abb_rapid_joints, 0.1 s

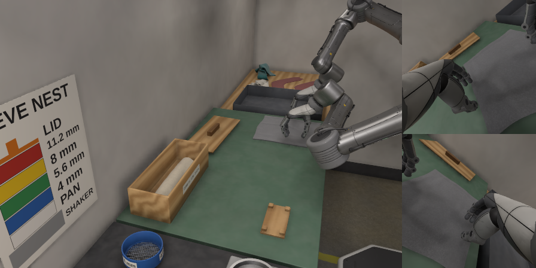R joints 99 69 -123 122 -144 46 -76, 535 -283 56, 0 1 -100, 100 -1 0, 32, tips 15 26 135, 25 74 135, 7 75 135, -11 75 131. L joints 55 19 -74 115 20 -103 93, 538 -73 56, 0 1 -100, -100 1 0, 49, tips 13 -18 134, 25 -83 135, 7 -84 136, -11 -84 131. Torso joints 753. Base. Camera 436 1274 710, 33 -83 -45, -93 -36 -2
T_ROB_R: MoveAbsJ [98.5,68.9,-122.9,122.4,-143.7,45.9,-76.4], vmax, fine, tool0;
T_ROB_R: g_MoveTo 31.7;
T_ROB_R: Set_thumb [14.6,26.5,134.5];
T_ROB_R: Set_index [24.8,74.2,135.3];
T_ROB_R: Set_middle [6.6,74.6,135.2];
T_ROB_R: Set_ring [-11.4,75.2,131.4];
T_ROB_L: MoveAbsJ [54.8,18.7,-74.1,114.7,19.8,-103.0,92.6], vmax, fine, tool0;
T_ROB_L: g_MoveTo 49.1;
T_ROB_L: Set_thumb [13.2,-18.1,134.1];
T_ROB_L: Set_index [25.0,-83.0,135.5];
T_ROB_L: Set_middle [6.7,-83.7,135.6];
T_ROB_L: Set_ring [-11.2,-83.7,131.2];
Set_torso [753.3];
Set_base [0.0,0.0,0.0];

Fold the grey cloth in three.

T_ROB_R: MoveAbsJ [98.7,68.3,-122.6,122.5,-143.3,46.6,-76.3], vmax, fine, tool0;
T_ROB_R: g_MoveTo 31.5;
T_ROB_R: Set_thumb [14.7,26.6,134.7];
T_ROB_R: Set_index [24.8,74.4,135.3];
T_ROB_R: Set_ring [-11.5,75.1,131.5];
T_ROB_L: MoveAbsJ [54.5,19.3,-73.9,115.2,19.8,-102.7,92.6], vmax, fine, tool0;
T_ROB_L: g_MoveTo 49.4;
T_ROB_L: Set_thumb [13.5,-17.8,134.1];
T_ROB_L: Set_index [25.1,-82.9,135.4];
T_ROB_L: Set_ring [-11.1,-83.7,131.7];
Set_base [0.9,-21.6,0.0];
